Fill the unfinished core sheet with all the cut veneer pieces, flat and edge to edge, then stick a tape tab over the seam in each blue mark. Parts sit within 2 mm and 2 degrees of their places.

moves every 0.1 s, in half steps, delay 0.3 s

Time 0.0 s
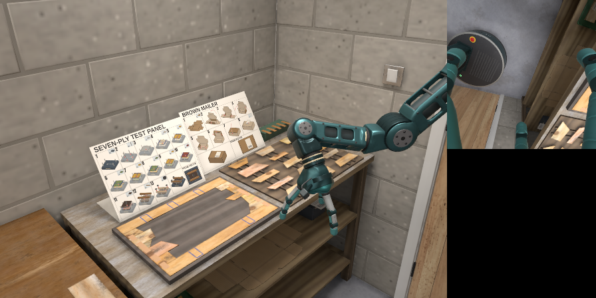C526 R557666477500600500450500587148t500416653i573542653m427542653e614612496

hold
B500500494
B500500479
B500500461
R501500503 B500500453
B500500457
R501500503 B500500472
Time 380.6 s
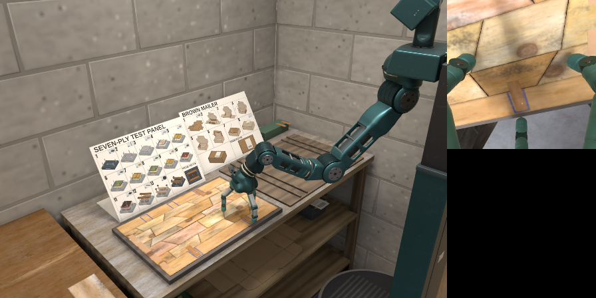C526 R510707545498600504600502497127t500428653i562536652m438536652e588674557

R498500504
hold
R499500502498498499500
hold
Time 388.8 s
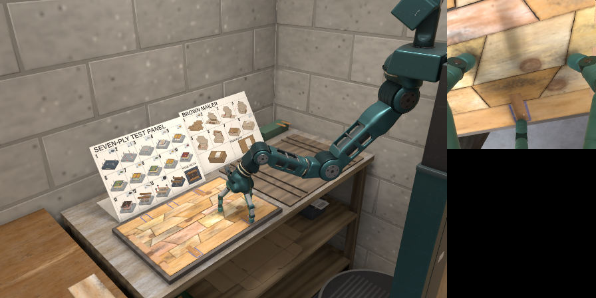C526 R507709548499600502600501499130t500428652i563536652m435538652e586672559

Rm518490502
hold
Rm519489502
hold
Rm520489502
Rm520488502
R496500507m521488502
R497500505
R501500503m521488502
R502500501m521488502
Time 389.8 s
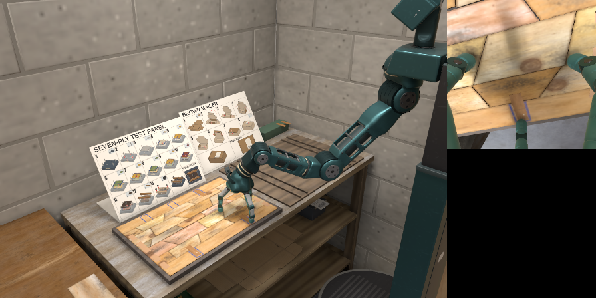C526 R507709548499600502600501499130t500428652i563536652m435537652e587673559

R502498501
R501494503
R497488505
R496480507t500502500i497498500m509495501
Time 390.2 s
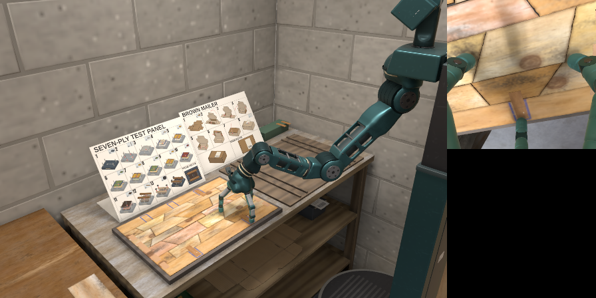C526 R508709547499600502600501499127t500428652i563536652m439535652e587673559

R496472507t500508500i492496500m502499500
R499468506t500512500i489494500m499501500
R500468500t500510500i489494500
R501472498t500507500i489494500m496502499
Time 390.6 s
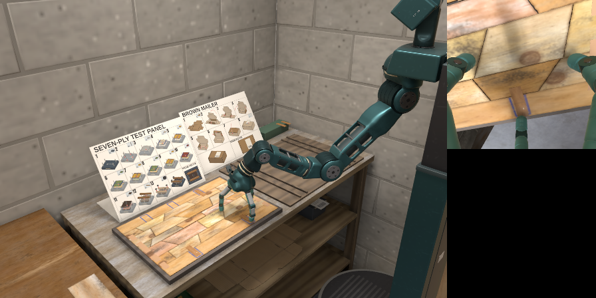C526 R508706547498600503600502498120t500429652i561535652m444532653e586672559

R501480498t500505500i489494500
R500488500t500506500i489494500
Rt500506500i489494500
Rt500506500i490494500
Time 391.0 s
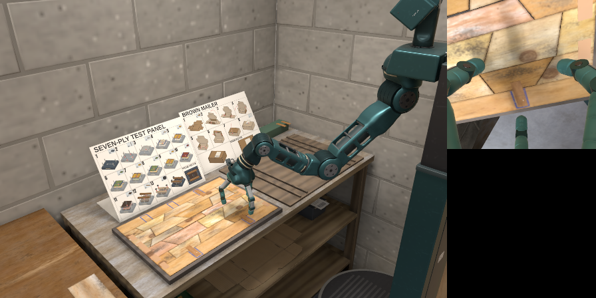C526 R508700548498600503600502498105t500441653i548528652m441534653e585670558

Rt500506500i490494500
Rt500505500i490494500
Rt500509500i490494500
Rt500512500i491495500
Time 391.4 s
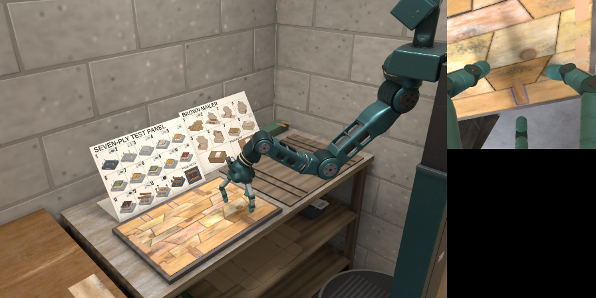C526 R508699548498600503600502498091t500448652i535520652m440535652e584670558

Rt500512500i496498500
Rt500512500i497498500
Rt500512500
Rt500503499i495497498m507496501
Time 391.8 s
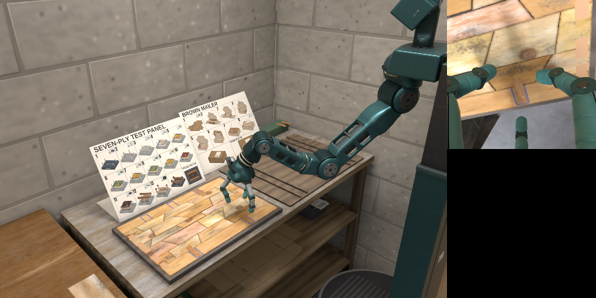C526 R508699548498600503600502498077t500457653i525515652m440535652e584670558

Rt500501500i499500500m501499500
Rt500504500m505497500
Rt500504500m507496500
Rt500504500m510494500
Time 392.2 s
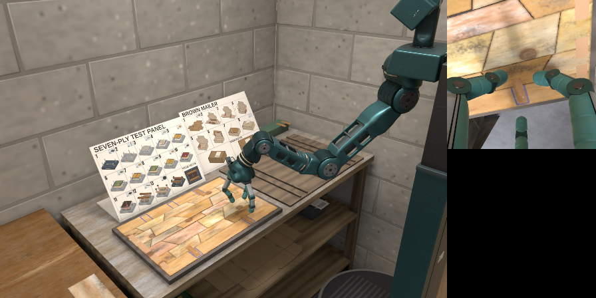C526 R508699548498600503600502498065t500471652i522513652m441534652e584670558

Rm510494500
Rm510494500
Rm510494500
Rm510494500
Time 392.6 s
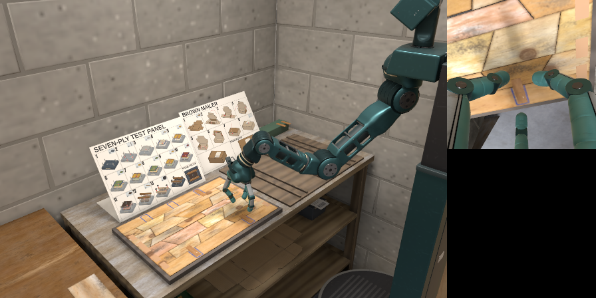C526 R508699548498600503600502498057t500474652i522513652m449529653e584670558

Rm510494500
Rm510494500
Rm511494500
Rm511494500
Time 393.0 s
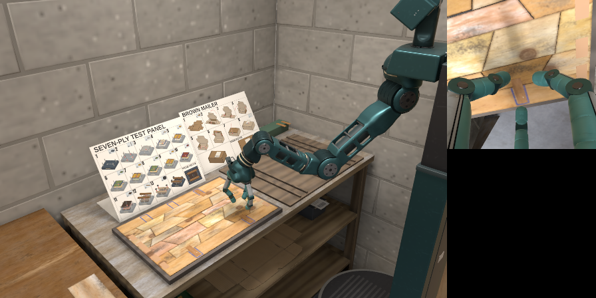C526 R508699548498600503600502498046t500475652i522513652m462522653e584670558

Rt500506498i492496497m507496498
R498496508500502504500t500499500i501500500m502499500
R493490519499506511500t500501500i499500500m502499500
R483486541499514515500t500497501i504502501
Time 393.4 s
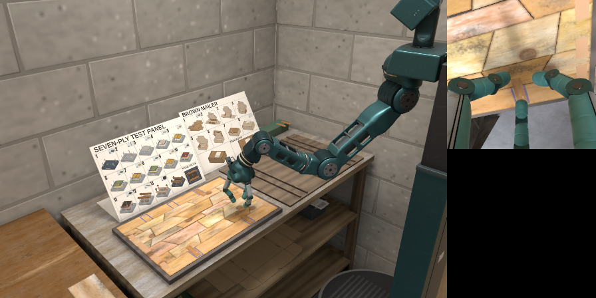C526 R508699548498600503600502498036t500475652i522513652m475515653e584670558

R474484568498522521500i502501501
R470486590501528525500
R469486601502530526500
R471484604502532526500
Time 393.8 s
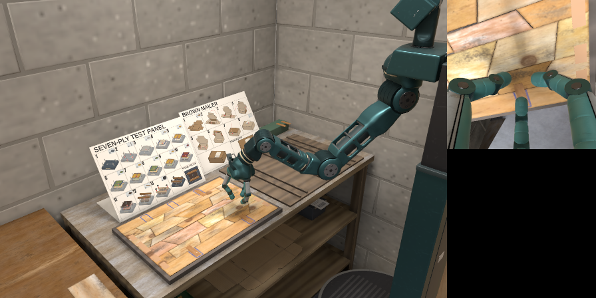C526 R505696554490599503599510491033t500475652i521512652m477513652e586672562

R477484607502530526500
R480482609505528525500
R485482612506528523500
R493482611506528523500
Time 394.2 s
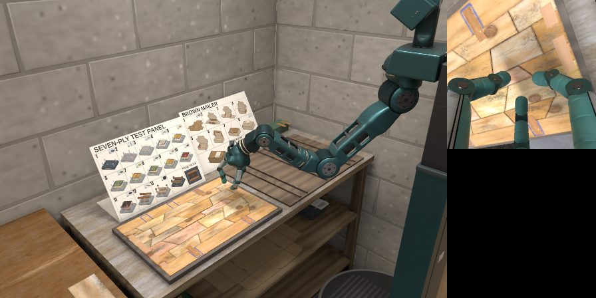C526 R498693576472596508591529469034t500475652i522513653m478513652e588675570

R497480611508526524500
R500478610509524522500
R504478610509524522500
R510478611510524523500
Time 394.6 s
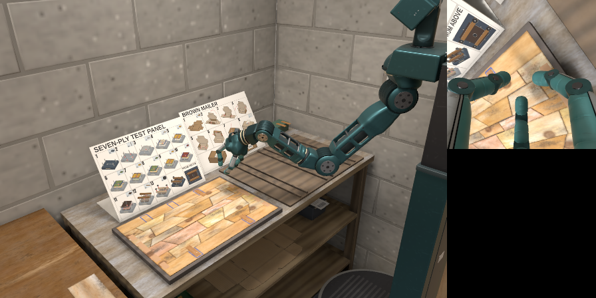C526 R495689600458589518576545453034t500475652i522513653m478513652e590677577

R518478610511522522500
R521476608512520520500
R526474608514520521500
R531476606515520519500
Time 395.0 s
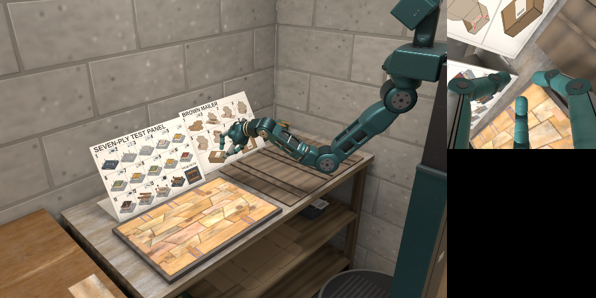C526 R495684622449581530560558445034t500475652i522513653m478513652e593678582

R536476606516518517500
R539474603516516517500
R545474602516514517500
R550476600517514515500
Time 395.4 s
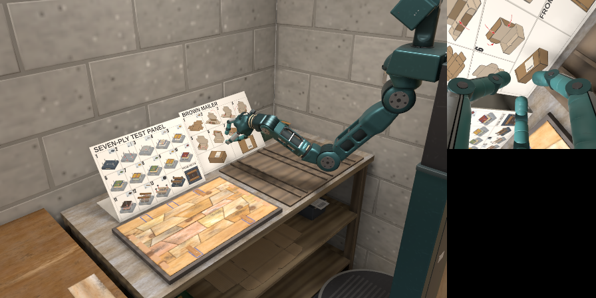C526 R501678648444568547540573444034t500475652i522513653m478513652e597680591

R555478598518514514500
R559478595519512512500
R563480593520510510500
R568484591520508508500
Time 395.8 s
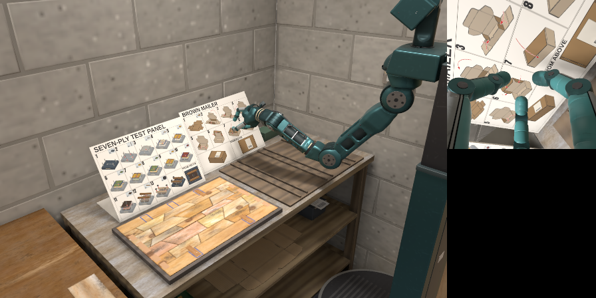C526 R511672671442554561525583450034t500475652i522513653m478513652e603681597

R573488589520506506500
R579496588518504500500
R581504582517502497500
R568506564513500497500
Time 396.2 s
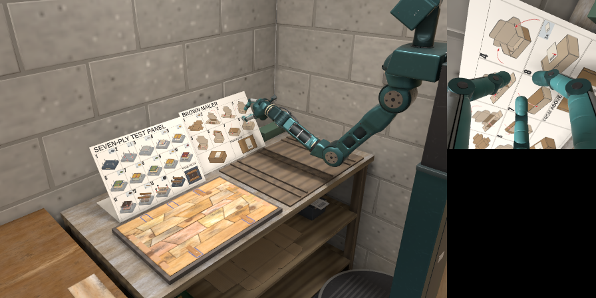C526 R525668691443541571516591461034t500475652i522513653m478513652e609682604

R547506540507500499500
R532504525505500498500
R526506520504500497500
R527506523504500497500
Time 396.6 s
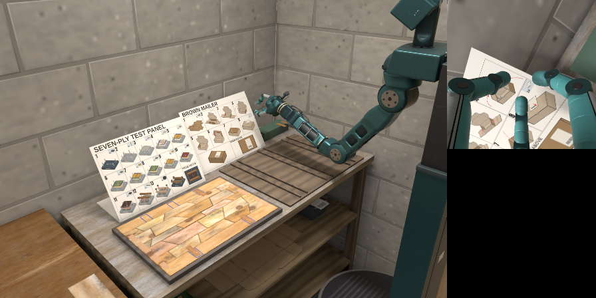C526 R539669706444534575517594470034t500475652i522513653m478513652e615683608

R528506524504500497500
R534508526504498497500
R559518539505498496500
R581530553505496491500
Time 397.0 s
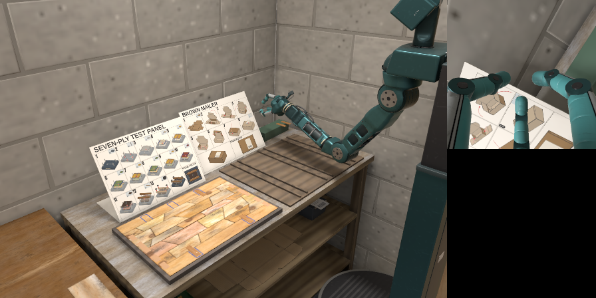C526 R546670712444533576518595473034t500475652i522513653m478513652e618683610

R589546555501494489500
R587560549495492488500
R581572539487490486500
R569580531482488486500
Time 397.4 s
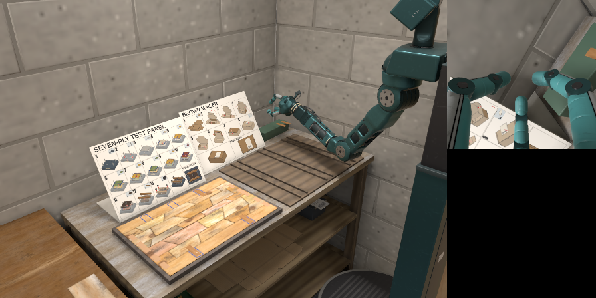C526 R557674720444532577523595477034t500475652i522513653m478513652e624683614

R551584524478488486500
R533582519474490489500
R511562513477494493500
R496540507485496494500
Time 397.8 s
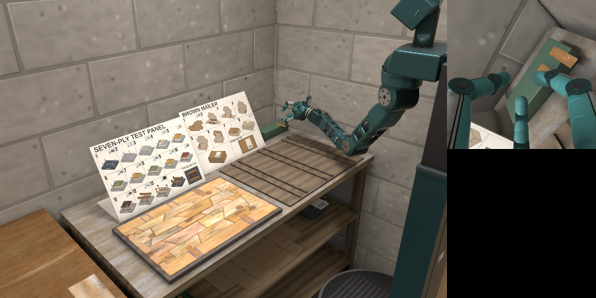C526 R576691729442545568535589470034t500475652i522513653m478513652e633680622

R494518504
hold
hold
hold
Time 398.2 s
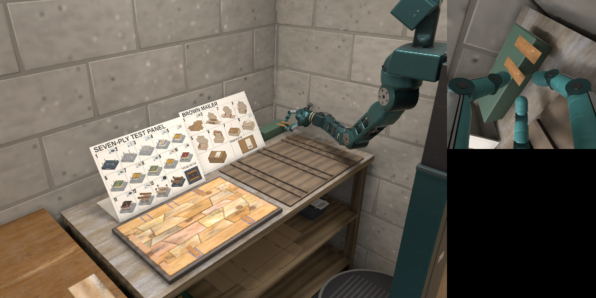C526 R578704731442557558541582460034t500475652i522513653m478513652e633675627

hold
R500502500
hold
hold
hold
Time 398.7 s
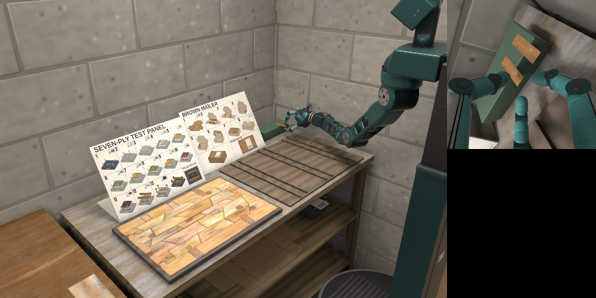C526 R578704732442557558541582460034t500475652i522513653m478513652e633675627

R495502504499498502500
R489504508
R485506512
R482506513
